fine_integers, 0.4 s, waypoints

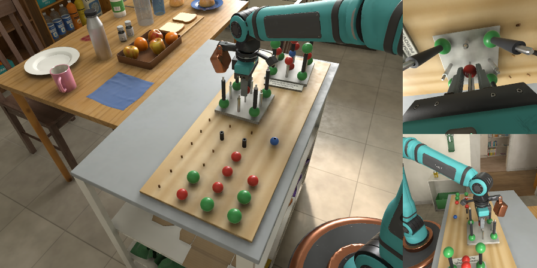R 593 -285 77, 0 0 -100, -9 100 0, 28. Camera 288 502 689, 39 -61 -69, -88 -47 -7
59267,-28520,7713,1378,-31369,-29,2820

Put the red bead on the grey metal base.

59305,-28514,7679,1376,-31348,-33,4421
